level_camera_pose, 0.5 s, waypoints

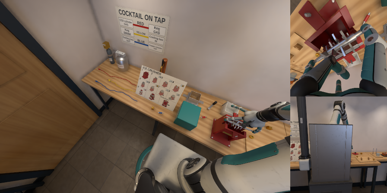R 659 658 222, 7 99 12, 48 -14 86, 158, tips 0 29 100, 86 -25 146, 69 95 129, -68 94 130, -84 -24 147. Base. Camera 840, 0 83 55, 100 0 0
R665665305507599512548486586158t500500500i500500500m500500500r500500500l500500500 B500500500

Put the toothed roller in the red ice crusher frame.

R665671305507599512548486587158t500500501i481503505r499502499l521502505
